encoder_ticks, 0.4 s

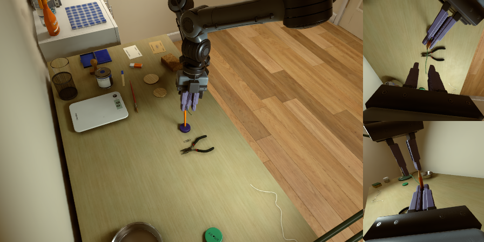R joints 48 6 -111 78 45 -15 -127, 476 218 883, 64 77 0, 77 -64 0, 7. L joints 111 41 -126 111 -68 -6 -129, 490 273 936, 18 15 -97, -95 28 -13, 26. Torso joints 494. Base. Camera 774 869 1611, -26 -61 -75, -92 40 0
2595,2115,786,2933,2565,1879,608,7,3307,2511,614,3306,1276,1981,575,26,494,0,0,2048

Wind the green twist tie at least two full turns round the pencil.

2595,2115,786,2933,2566,1879,607,7,3291,2648,642,3278,1366,2095,486,26,494,0,0,2048
